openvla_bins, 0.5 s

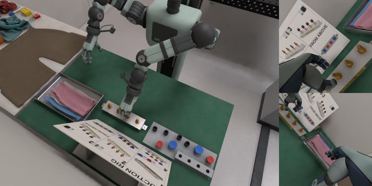R -232 -190 854, 2 52 86, -50 74 -44, 81, tips 12 -11 103, 18 88 105, 4 90 105, -11 90 102. L -62 85 788, 0 53 85, 50 -74 46, 38, tips 12 -14 104, 19 -65 105, 5 -65 105, -8 -34 55. Base. Camera 802, -1 -52 -85

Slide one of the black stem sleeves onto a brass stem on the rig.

128 128 128 128 128 128 255 128 128 128 128 128 128 128 128 128 128 128 128 189 155 113 128 128 128 121 128 128 128 128 128 128 128 128 128 128 128 128 128 128 128
